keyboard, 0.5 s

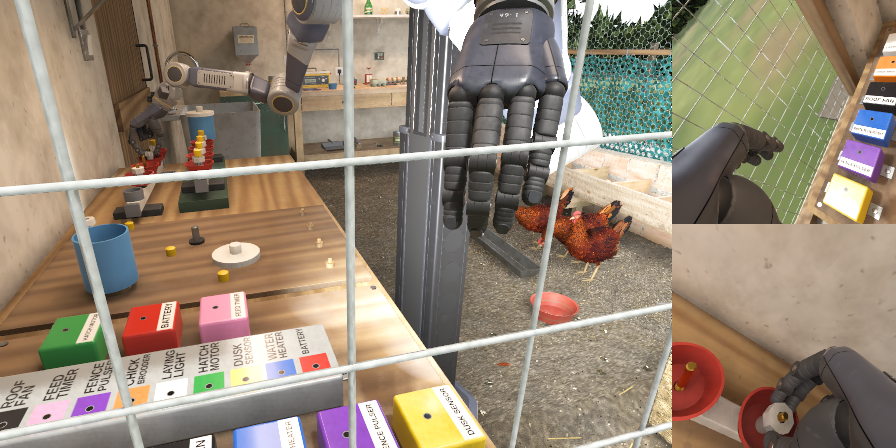R -553 269 1263, 0 100 0, -99 0 -15, 23, tips 14 28 124, 24 65 125, 7 66 125, -10 40 61, -21 40 56. L 108 111 342, 0 100 0, 37 0 93, 96, tips 15 12 123, 21 -106 124, 4 -106 125, -13 -107 122, -28 -104 102. Base. Camera 1221, -1 38 93, 100 2 0

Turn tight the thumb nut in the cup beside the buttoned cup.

R> e57 x15 ring 0 0 -3 little 0 1 -2
